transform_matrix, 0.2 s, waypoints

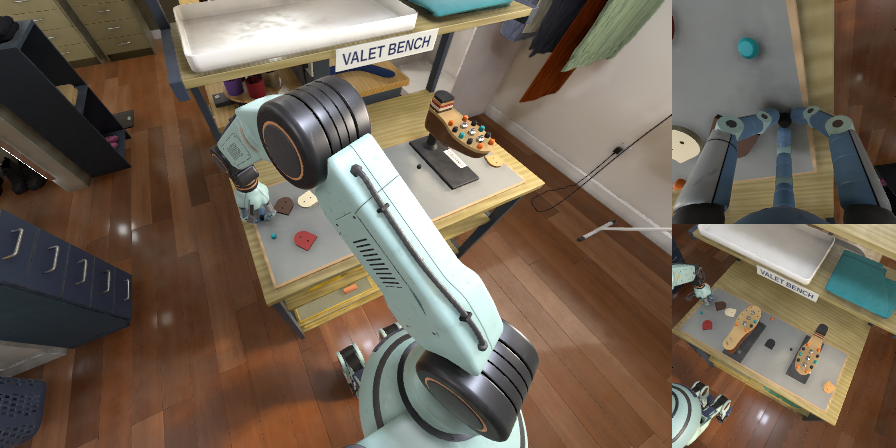R 531 215 25, 1 0 -100, 68 74 0, 17, tips 0 -15 147, 15 9 147, -14 8 147. Base. Camera 37 181 661, 49 -22 -84, -41 -91 0
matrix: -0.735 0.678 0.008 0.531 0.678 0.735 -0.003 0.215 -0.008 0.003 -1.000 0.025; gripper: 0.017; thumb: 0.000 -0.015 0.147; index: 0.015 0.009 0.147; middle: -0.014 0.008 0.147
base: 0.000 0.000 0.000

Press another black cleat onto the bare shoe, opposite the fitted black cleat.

matrix: -0.735 0.678 0.006 0.531 0.678 0.735 -0.003 0.216 -0.007 0.002 -1.000 0.025; gripper: 0.000; thumb: 0.000 -0.010 0.147; index: 0.011 0.006 0.147; middle: -0.008 0.004 0.146
